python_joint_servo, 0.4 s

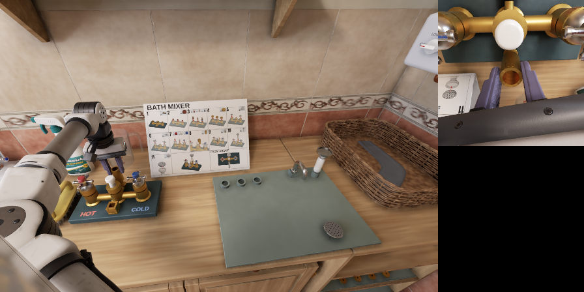R joints -97 99 94 63 80 91 -11, 507 591 994, 0 1 -100, -71 70 1, 28. Torso joints 668. Base. Head 28 37. Camera 247 41 1474, 70 37 -61, 47 -88 0
arm.servo_j([-1.697, 1.733, 1.633, 1.099, 1.404, 1.590, -0.193])
arm.gripper.move(0.028)
torso.move(0.668)
base.move(0.000, 0.000, 0.000)
head.move(0.487, 0.651)

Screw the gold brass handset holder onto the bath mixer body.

arm.servo_j([-1.696, 1.728, 1.635, 1.102, 1.407, 1.583, -0.195])
arm.gripper.move(0.000)
head.move(0.486, 0.651)
